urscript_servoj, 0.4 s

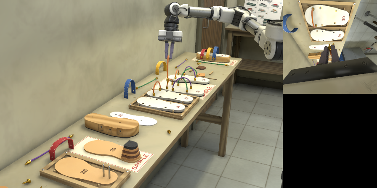R joints 56 101 -82 100 -61 86 121, 725 25 240, -8 34 -94, -97 -24 -1, 11. Torso joints 670. Base. Camera 149 1458 659, 42 -83 -37, -89 -45 0
servoj([0.9859, 1.7574, -1.4241, 1.7375, -1.0576, 1.4937, 2.1044])
rq_move(230)
set_torso([0.670])
set_base([0.000, 0.000, 0.0000])

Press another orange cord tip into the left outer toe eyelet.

servoj([0.9867, 1.7546, -1.4230, 1.7344, -1.0559, 1.4974, 2.0925])
rq_move(255)
set_base([0.000, 0.035, 0.0002])
